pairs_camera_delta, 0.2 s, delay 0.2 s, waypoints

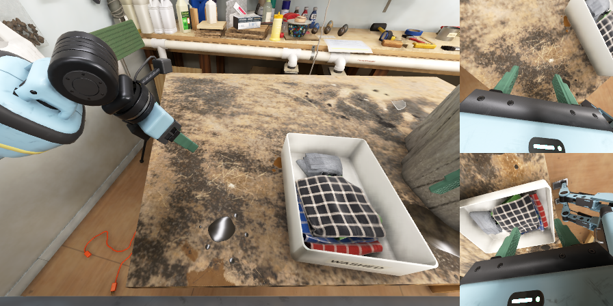R 359 89 270, -19 65 73, -11 73 -68, 70. L -111 -36 409, 38 36 85, 65 56 -52, 69. Base. Head 0 47. Camera 480, 0 -68 -73

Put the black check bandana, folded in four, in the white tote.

R: position x=+2 y=-1 z=-1 rotation rx=+0.0 ry=+0.0 rz=+0.0 | L: position x=-34 y=-12 z=+8 rotation rx=+0.0 ry=-2.7 rz=-2.9 | base forward=+0 left=+0 turn_left=+0.0 | head pan=+0.0 tilt=+0.1
